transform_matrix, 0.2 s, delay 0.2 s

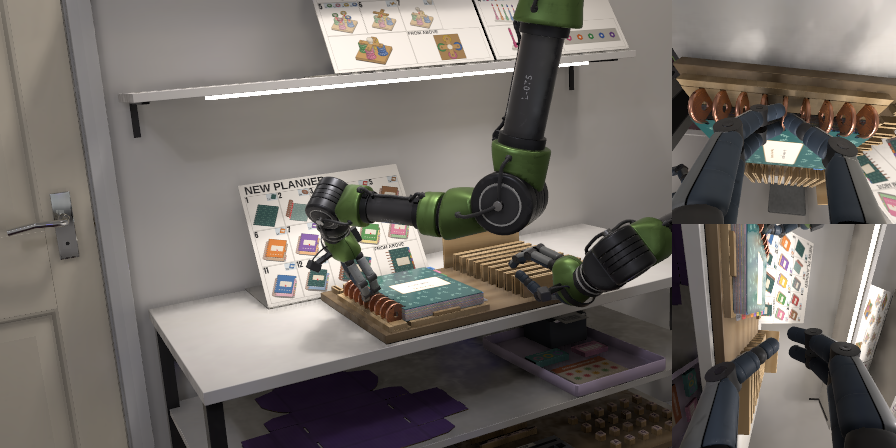R 268 139 902, 99 16 1, -4 18 98, 9, tips 0 -14 145, 12 12 147, -12 12 146. L 491 353 848, -5 -40 -91, 100 -6 -3, 0, tips 0 8 144, 12 -7 146, -12 -8 146. Base. Camera -792 1000 1295, 89 -41 -21, -43 -90 -8
right matrix: -0.151 -0.043 0.988 0.268 0.972 0.176 0.156 0.139 -0.180 0.984 0.015 0.902; gripper: 0.009; thumb: 0.000 -0.014 0.145; index: 0.012 0.012 0.147; middle: -0.012 0.012 0.146
left matrix: 0.042 0.998 -0.047 0.491 0.913 -0.057 -0.403 0.353 -0.405 -0.026 -0.914 0.848; gripper: 0.000; thumb: 0.000 0.008 0.144; index: 0.012 -0.007 0.146; middle: -0.012 -0.008 0.146
base: 0.000 0.000 0.000

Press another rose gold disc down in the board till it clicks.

right matrix: -0.151 -0.043 0.988 0.268 0.972 0.176 0.156 0.139 -0.181 0.983 0.015 0.902; gripper: 0.010
left matrix: 0.042 0.998 -0.043 0.491 0.914 -0.056 -0.402 0.353 -0.404 -0.023 -0.914 0.850; thumb: 0.000 -0.019 0.127; index: 0.012 0.016 0.134; middle: -0.012 0.015 0.134
